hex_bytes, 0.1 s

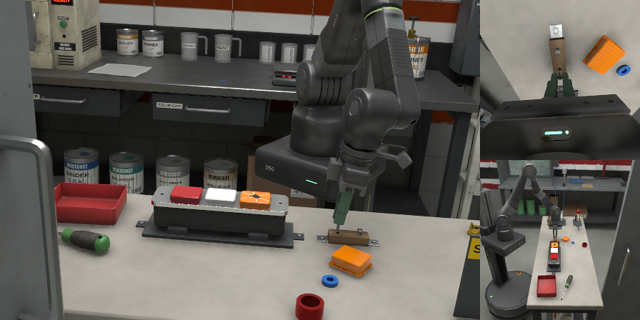R 220 490 997, -14 99 1, -8 0 -100, 10. Base. Camera 546, 2 36 93, 100 -5 0

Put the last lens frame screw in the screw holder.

7FE7FE81C800800800EE2800800800
